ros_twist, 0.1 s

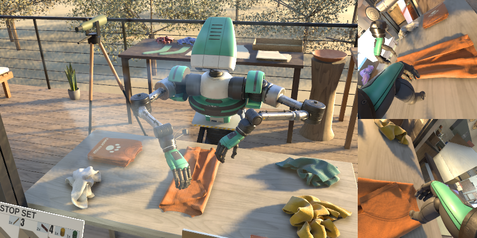R 676 -8 887, 11 0 -99, 59 80 7, 40, tips 15 19 125, 21 74 125, 4 74 125, -13 75 122, -28 77 109. L 454 135 895, -3 -2 -100, -50 87 0, 40, tips 15 -19 124, 21 -74 125, 4 -75 125, -13 -75 122, -28 -77 109. Base. Camera 1736 356 1733, -85 -29 -45, -31 95 -4

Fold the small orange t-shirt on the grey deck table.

right_twist: {linear: {x: 0.044, y: -0.081, z: -0.013}, angular: {x: 0.08, y: 0.27, z: -0.56}}
right_gripper: {position: 0.040}
right_thumb: {thumb_x: 0.000, thumb_y: 0.000, thumb_z: 0.000}
right_index: {index_x: 0.000, index_y: 0.000, index_z: 0.000}
right_middle: {middle_x: 0.000, middle_y: 0.000, middle_z: 0.000}
right_ring: {ring_x: 0.000, ring_y: 0.000, ring_z: 0.000}
right_little: {little_x: 0.000, little_y: 0.000, little_z: 0.000}
left_twist: {linear: {x: 0.192, y: 0.013, z: -0.002}, angular: {x: -0.05, y: -0.02, z: 0.50}}
left_gripper: {position: 0.040}
left_thumb: {thumb_x: 0.000, thumb_y: 0.000, thumb_z: 0.000}
left_index: {index_x: 0.000, index_y: 0.000, index_z: 0.000}
left_middle: {middle_x: 0.000, middle_y: 0.000, middle_z: 0.000}
left_ring: {ring_x: 0.000, ring_y: 0.000, ring_z: 0.000}
left_little: {little_x: 0.000, little_y: 0.000, little_z: 0.000}
cmd_vel: {linear: {x: 0.000, y: 0.000}, angular: {z: 0.00}}
